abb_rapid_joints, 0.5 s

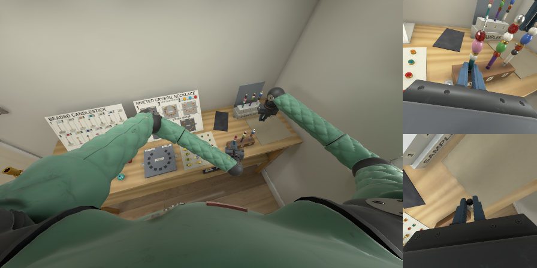R joints 28 52 -37 99 56 -92 40, 721 -446 137, 0 0 -100, -18 -98 0, 15. L joints 61 1 -123 98 -16 -93 -63, 576 -239 70, 92 -20 -33, -21 -98 0, 10. Torso joints 900. Base. Camera 135 -10 847, 56 -2 -83, -4 -100 0
T_ROB_R: MoveAbsJ [27.7,52.2,-36.9,98.8,56.4,-91.6,39.5], vmax, fine, tool0;
T_ROB_R: g_MoveTo 14.9;
T_ROB_L: MoveAbsJ [60.7,1.5,-123.1,98.5,-15.6,-92.9,-63.2], vmax, fine, tool0;
T_ROB_L: g_MoveTo 9.5;
Set_torso [900.0];
Set_base [0.0,0.0,0.0];

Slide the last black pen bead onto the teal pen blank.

T_ROB_R: MoveAbsJ [28.4,52.6,-41.4,112.5,57.4,-95.9,29.0], vmax, fine, tool0;
T_ROB_R: g_MoveTo 10.7;
T_ROB_L: MoveAbsJ [60.7,1.5,-123.0,98.4,-15.3,-92.7,-63.2], vmax, fine, tool0;
T_ROB_L: g_MoveTo 0.0;
